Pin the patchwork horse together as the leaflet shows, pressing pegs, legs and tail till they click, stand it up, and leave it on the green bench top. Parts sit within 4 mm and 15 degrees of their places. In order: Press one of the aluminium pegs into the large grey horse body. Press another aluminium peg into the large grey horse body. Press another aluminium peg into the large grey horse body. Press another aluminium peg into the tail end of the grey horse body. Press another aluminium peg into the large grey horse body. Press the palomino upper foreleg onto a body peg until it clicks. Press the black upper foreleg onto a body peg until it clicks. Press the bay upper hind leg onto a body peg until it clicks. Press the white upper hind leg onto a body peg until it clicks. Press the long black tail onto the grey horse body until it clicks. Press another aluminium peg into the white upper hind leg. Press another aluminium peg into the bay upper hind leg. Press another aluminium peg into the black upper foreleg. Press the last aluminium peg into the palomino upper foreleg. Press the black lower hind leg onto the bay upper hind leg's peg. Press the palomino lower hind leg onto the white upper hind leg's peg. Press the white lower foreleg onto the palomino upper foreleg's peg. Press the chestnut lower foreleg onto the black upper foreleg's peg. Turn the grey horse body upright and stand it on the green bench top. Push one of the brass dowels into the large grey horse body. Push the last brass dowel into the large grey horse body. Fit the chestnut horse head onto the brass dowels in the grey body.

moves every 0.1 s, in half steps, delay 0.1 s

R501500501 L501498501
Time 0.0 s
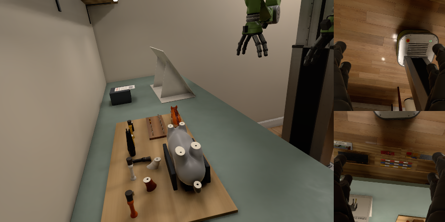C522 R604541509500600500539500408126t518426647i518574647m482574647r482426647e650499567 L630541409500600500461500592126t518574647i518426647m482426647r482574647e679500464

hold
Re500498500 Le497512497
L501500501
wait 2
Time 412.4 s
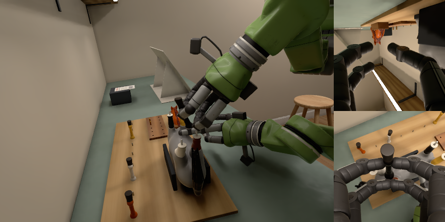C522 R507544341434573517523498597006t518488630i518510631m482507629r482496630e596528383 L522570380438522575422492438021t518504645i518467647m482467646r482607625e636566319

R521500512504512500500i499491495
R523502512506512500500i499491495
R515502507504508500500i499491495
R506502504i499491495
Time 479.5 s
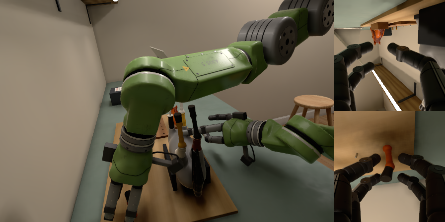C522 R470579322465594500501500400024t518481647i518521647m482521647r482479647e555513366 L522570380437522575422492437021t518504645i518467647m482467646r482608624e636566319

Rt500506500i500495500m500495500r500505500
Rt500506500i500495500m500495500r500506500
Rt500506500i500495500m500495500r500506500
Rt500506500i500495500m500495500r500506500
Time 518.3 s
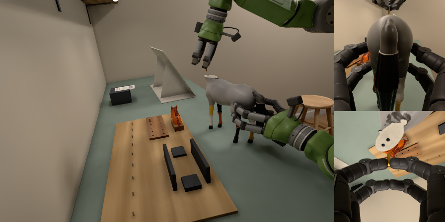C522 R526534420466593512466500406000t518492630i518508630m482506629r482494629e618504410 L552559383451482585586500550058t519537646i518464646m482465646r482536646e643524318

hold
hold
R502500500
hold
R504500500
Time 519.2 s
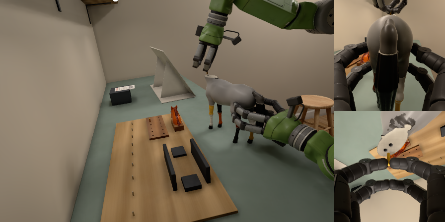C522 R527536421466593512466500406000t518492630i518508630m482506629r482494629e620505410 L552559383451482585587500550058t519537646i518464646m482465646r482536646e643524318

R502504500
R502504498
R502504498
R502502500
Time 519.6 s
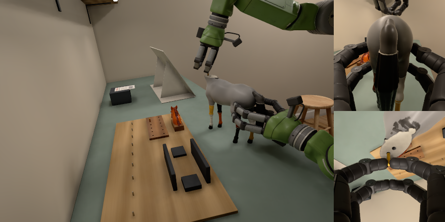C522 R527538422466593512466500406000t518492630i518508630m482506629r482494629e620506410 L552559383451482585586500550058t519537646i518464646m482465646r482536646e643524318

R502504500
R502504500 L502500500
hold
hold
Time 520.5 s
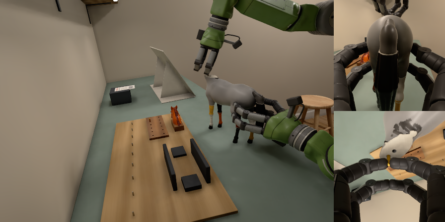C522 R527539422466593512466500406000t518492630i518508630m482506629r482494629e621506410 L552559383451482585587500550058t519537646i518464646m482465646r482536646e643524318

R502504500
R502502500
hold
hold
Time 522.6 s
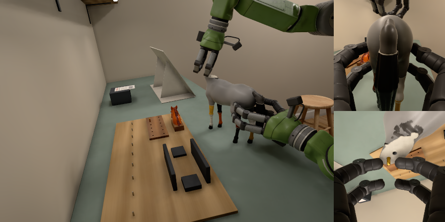C522 R527540422466593512466500406015t518484630i518515630m482515630r482485631e621507410 L552559383451482585586500550058t519537646i518464646m482465646r482536646e643524318

R502474500
R492472501502504500500
R471488506502508500500
R449514512500514500500
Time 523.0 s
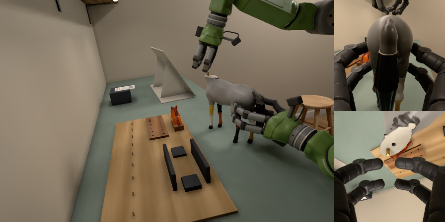C522 R526536422467593513465501406015t518484630i518516630m482515630r482485631e619506410 L552559383451482585586500550058t519537646i518464646m482465646r482536646e643524318

R430536517500518500500
R420550518500522502500
R418552520500522502500
R418552520500522502500
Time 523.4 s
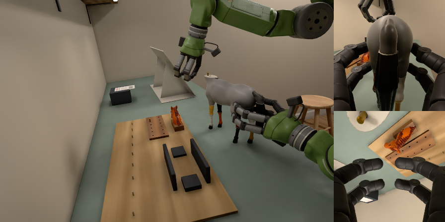C522 R508546426470593518450501413015t518484630i518516630m482515630r482485631e601507411 L552559383451482585586500550058t519537646i518463646m482465646r482536646e643524318

R420552518500522502500
R420552518500522502500
R418552520500522502500 Li501542486m501542483r501457482
R418552520500522502500
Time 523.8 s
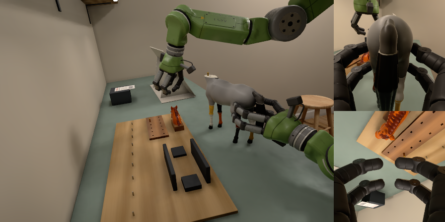C522 R492556430473594522438501421015t518484630i518516630m482515630r482485631e588507412 L552559383451482585586500550058t519537646i518463646m482465646r482536646e643524318

R418552518500522502500
R422554516500520504500
R431560515500518504500
R451562512500512502500
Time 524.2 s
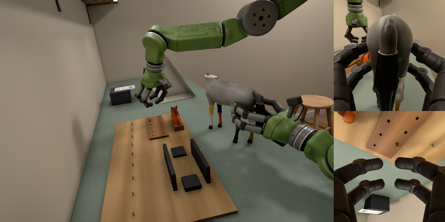C522 R475568434476593527427501432015t518484630i518516630m482515630r482484631e569500413 L552559383451482585586500550058t519537646i518463646m482465646r482536646e644524318

R477558506500506502500
R496552502
R504540498
R504524498
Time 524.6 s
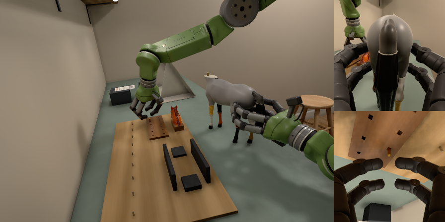C522 R469581436477593528424501435015t518484630i518516630m482515630r482484631e556493414 L552559383451482585587500550058t519537646i518463646m482465646r482536646e644524318

R504514498
R502506500
hold
hold
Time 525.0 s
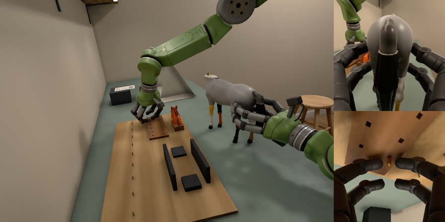C522 R469584436477593528424500435015t518484630i518516630m482515630r482484631e553490414 L552559383451482585587500550058t519537646i518463646m482465646r482536646e644524318

hold
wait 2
R504496496t500503500i500497500m500497500r500503500 Li501542486m501542483r501457482
Rt500505500i500495500m500495500r500505500 Li501542486m501542483r501457482
Li501542487m501542484r501457482
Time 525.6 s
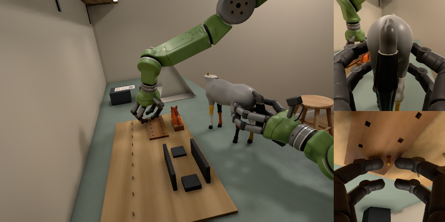C522 R469584435477593527424500435013t518486630i518515630m482514630r482486631e553490414 L552559383451482585587500550058t519537646i518463646m482465646r482536646e644524318

R504496498t500504500i500495500m500495500r500505500 Li501542487m501542484r501457482
Rt500503500i500495500m500495500r500505500 Li501542486m501542483r501457482
Rt500503500i500495500m500495500r500505500 Li501542486m501542483r501457482
Rt500499500i500499500m500495500r500505500 Li501542486m501542483r501457482
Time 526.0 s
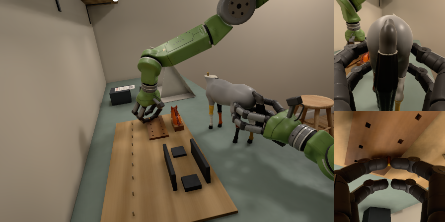C522 R470584435477593527424500435003t518490631i518509631m482508631r482491631e554491414 L552559383451482585586500550058t519537646i518463646m482465646r482536646e644524318

Rt500501499i500497498m500498499r500502499 Li501542486m501542483r501457482
Rt500505496i500492494m500493495r500507495 Li501542486m501542483r501457482
Rt500509494i500487491m500489491r500512491 Li501542486m501542483r501457482
Ri500487492m500488491r500512491 Li501542486m501542483r501457482
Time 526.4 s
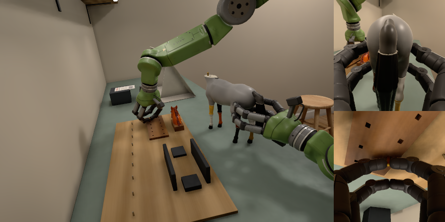C522 R470584435477593527424500435001t518491630i518508630m482506630r482494630e554491414 L552559383451482585586500550058t519537646i518463646m482465646r482536646e644524318

Rt501509495i500487492m500488492r500513492 Li501542486m501542483r501457482
R504492498m500488493r500512493 Li501542486m501542483r501457482
R504486498 Li501542486m501542483r501457482
R504478498t500508495i500486492 Li501542486m501542483r501457482
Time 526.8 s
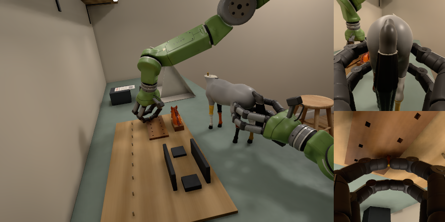C522 R469583435477593527424500435000t519492630i518508630m482505629r482495629e554491414 L552559383451482585587500550058t519537646i518463646m482465646r482536646e644524318

R504472498 Li501542486m501542483r501457482
R504472498 Li501542486m501542483r501457482
R504474500 Li501542486m501542483r501457482
R502482500 Li501542486m501542483r501457482
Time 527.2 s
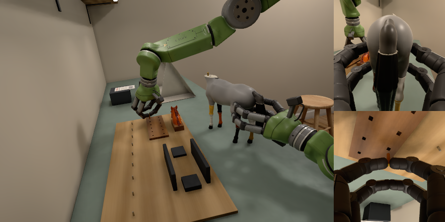C522 R470578435477593527424500435000t519492630i518507630m482505629r482495629e557494414 L552559383451482585587500550058t519537646i518463646m482465646r482536646e644524318

Li501542486m501542483r501457481
Li501542486m501542483r501457481
Li501542486m501542483r501457482
R504494498 Li502542486m501543483r501457482
R508480497 Li502542486m501543483r501457482
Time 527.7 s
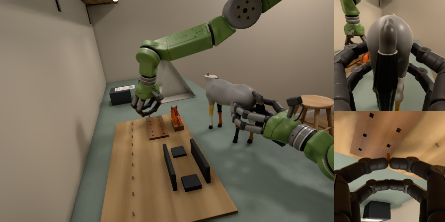C522 R470577435477593527424500435000t519492630i518507630m482505629r482495629e558494414 L552559383451482585586500550058t519537646i518463646m482465646r482536645e643524318

R514464497500502500500 Li502542486m501542483r501457482
R535454493500504500500e541518493 Li502542486m501542483r501457482e500500498
R557448487500504500500 Li502542486m502542483r501457482
R576442482502506500500 Li502542486m502542483r501457482
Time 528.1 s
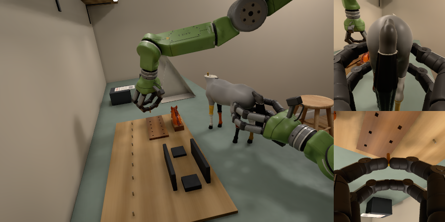C522 R473571435477593527423500436000t519492630i518507630m482505629r482495629e563497413 L552559383451482585587500550058t519537646i518463646m482465646r482536646e644524318

R584436481502506500500 Li502542486m502543483r501457481
R586436481500508498500 Li502542486m502543483r501457481
R586436481500508498500 Li502542486m502543483r501457482
R586436479500508498500 Li502542486m502543483r502457482
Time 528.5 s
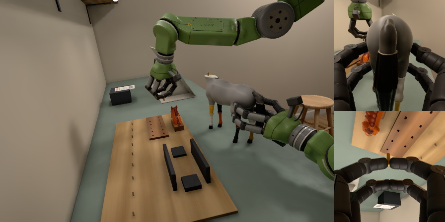C522 R489558431477593529420499440000t519492630i518507630m482505629r482495629e581504411 L552559383451482585587500550058t519537646i518463646m482464646r482536645e643524318

R586436481500508498500 Li502542486m502543483r502457481
R584436481500508498500 Li502542486m502543483r502457481
R586436481500506496500 Li502542486m502543483r502457481
R586436481500506496500 Li502542486m502543483r502457481
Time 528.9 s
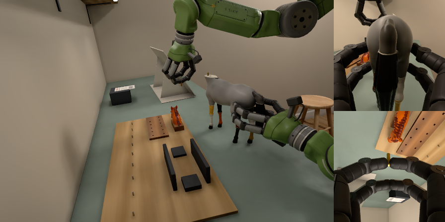C522 R507544427478593530417499444000t519492630i518507630m482505629r482495629e596504410 L552559383451482585587500550058t519537646i518463646m482465646r482536645e643524318

R584438481500508498500 Li502542486m502543483r502457481
R580446480500508498500i501486492 Li502542486m502543483r502457481
R572460484500508498500i501486492 Li502542486m502543483r502457481
R547494490i501486491e536490501 Li502542486m502543483r502457481
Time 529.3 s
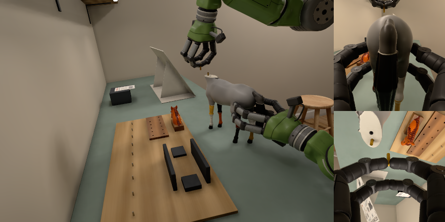C522 R525531423480593530415499448000t519492630i518507630m482505629r482495629e609501409 L552559383451482585587500550058t519537646i518463646m482465646r482536645e643524318

R522526496i502486491 Li502542486m502543483r502457481
R508536499i502486491 Li502542486m502543483r502457481
R502526500i502486491 Li502542486m502543483r502457481
R500516500i502486491 Li502542486m502543483r502457481
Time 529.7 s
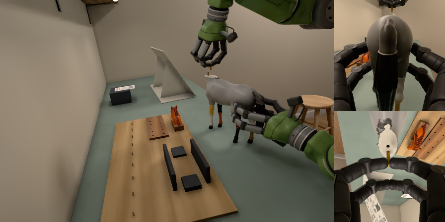C522 R531533421481593531414500449000t519492630i518507630m482505629r482495629e614502410 L552559383451482585586500550058t519537646i518463646m482465646r482536645e643524318

R502508500i502486491 Li502542486m502542483r502457481
R504502500i502486491 Li502542486m502542483r502457481
Ri502486491 Li502542486m502543483r502457481
Ri502486491 Li502542486m502543483r502457481
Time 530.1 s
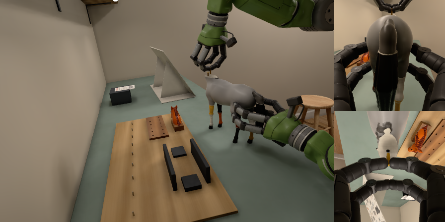C522 R531536421482593531414500450000t519492630i518507630m482505629r482495629e615503410 L552559383451482585587500550058t519537646i518463646m482464646r482536645e643524318

Ri502486491 Li502542486m502543483r502457481
Ri502486491 Li502542486m502543483r502457481
Ri502486491 Li502542486m502543483r502457481
R502500500i502486491 Li502542486m502543483r502457481
R502504502i502486491 Li502542486m502543483r502457481
R500506502i502486491 Li502542486m502543483r502457481
R500506500i502486491 Li502542486m502543483r502457481
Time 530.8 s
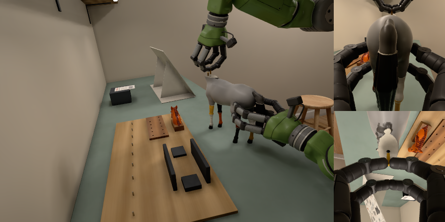C522 R531536422482593531414500449000t519492630i518507630m482505629r482495629e615503410 L552559383451482585587500550058t519537646i518463646m482465646r482536645e643524318

R502504500i502486491 Li502542486m502543483r502457481
R504504500i502486491 Li502542486m502543483r502457481
R504504500i502486491 Li502542486m502543483r502457481
R502504500i503486491 Li502542486m502543483r502457481
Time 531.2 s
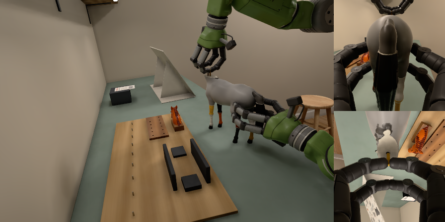C522 R531538422482593531414500450000t519492630i518507630m482505629r482495629e615504410 L552559383451482585587500550058t519537646i518463646m482465646r482536645e643524318

R502504500i503486491 Li502542486m502543483r502457481
R502504500i503486491 Li502542486m502543483r502457481
Ri503486491 Lt499471492i502542486m502543483r502457481
Ri503486491 Li502542486m502543483r502457481
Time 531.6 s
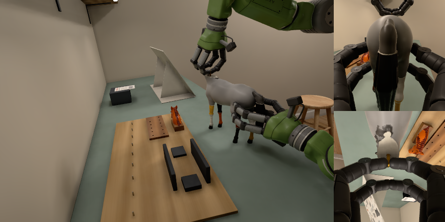C522 R531539422482593531414500449000t519492630i518507630m482505629r482495629e615504410 L552559383451482585587500550058t519537646i518463646m482465646r482536645e643524318

Ri503486491 Li502542486m502543483r502457481
Ri503486491 Li502542486m502543483r502457481
Ri503486491 Li502542486m502543483r502457481
R502500500i503486491 Li502542486m502543483r502457481
R504502500t499508495i503486491 Li502542486m502543483r502457481
R504504500i503486491 Li502542486m502543483r502457481
R504504500i503486491 Li502542486m502543483r502457481
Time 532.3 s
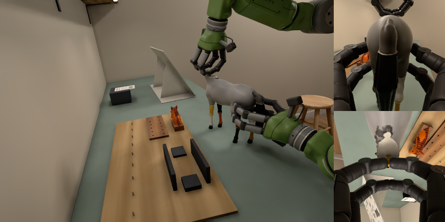C522 R531539422482593531414500449000t518492630i518507630m482505629r482495629e615505410 L552559383451482585587500550058t518537646i518463646m482464646r482536645e643524318

R502504500i503486491 Li502542486m502543483r502457481
R502504500i503486491 Li502542486m502543483r502457481
Ri503486491 Li502542486m502543483r502457481
R502500500i503486491 Li502542486m502543483r502457481
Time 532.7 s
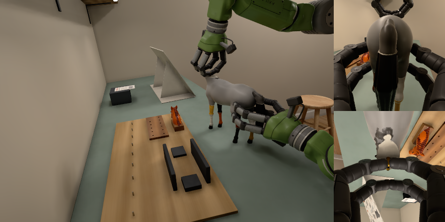C522 R531540422482593531414500450000t518492630i518507630m482505629r482495629e616505410 L552559383451482585587500550058t518537646i518463646m482464646r482536645e643524318

Ri503486491 Li502542486m502543483r502457481
Ri503486491 Li502542486m502543483r502457481
Ri503486491 Lt500471492i502542486m502543483r502457481
Ri503486491 Li502542486m502543483r502457481
Ri503486491 Li502542486m502543483r502457481
R502500500i503486491 Li502542486m502543483r502457481
Ri503486491 Li502542486m502543483r502457481
Ri503486491 Li502542486m502543483r502457481
Ri503486491 Li502542486m502543483r502457481
Ri503486491 Li502542486m502543483r502457481
Rt500506497i502489494m500491495r500509495 Li502542486m502543483r502457481
Rt500502499i501496498m500497498r500503498 Li502542487m502543483r502457481
Rt500499500i500501500m500501500r500499500 Li502542487m502543483r502457481
Rt500499500r500499500 Li502542487m502543483r502457481
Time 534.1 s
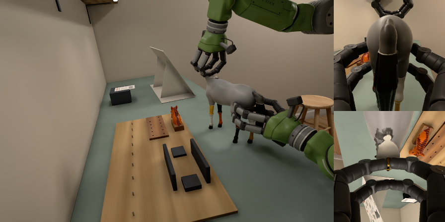C522 R531540422482593531414500449000t517491630i518507630m482506629r482494630e615505410 L552559383451482585587500550058t518537646i518463646m482464646r482536645e643524318

Rt500498500i500502500m500502500r500498500 Li502542486m502543483r502457481
Rt500497500i500502500m500502500r500498500 Li502542486m502543483r502457481
Rt500494500i500507500m500506500r500493500 Li502542486m502543483r502457481
Rt501493500i500508500m500507500 Li502542486m502543483r502457481
